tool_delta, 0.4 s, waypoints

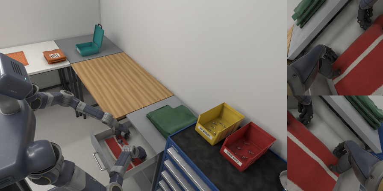R 41 1163 751, -7 100 1, 67 4 74, 42, tips 15 16 124, 21 72 125, 4 73 125, -12 73 122, -28 75 109. L -64 1162 910, -3 100 -6, -94 -5 -34, 43, tips 13 -15 124, 21 -72 125, 4 -73 125, -13 -73 122, -27 -75 109. Base. Camera 1857, 5 63 77, 100 -8 0

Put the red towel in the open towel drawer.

R500505499499500500516t500490500i500508500m500508500r500509500l500508500 L500494500501500500513t502506500i500492500m500492500r500492500l500492500 B500500500
